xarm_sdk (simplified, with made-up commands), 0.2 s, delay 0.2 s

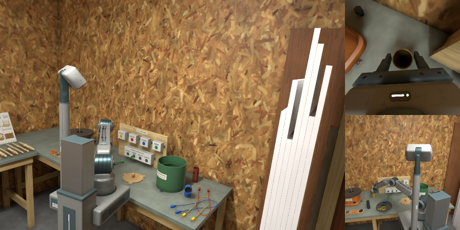R 743 461 79, 62 27 -74, 40 -92 0, 63. Base. Camera -1052 -821 892, 91 34 -22, 37 -93 8
arm.set_servo_cartesian([743.2, 461.4, 79.0, 180.0, -42.2, 23.3])
arm.set_gripper_position(484)
base.move(0.0, 0.0, 0.0)

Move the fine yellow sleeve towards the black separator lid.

arm.set_servo_cartesian([747.1, 463.4, 73.7, 180.0, -42.4, 23.3])
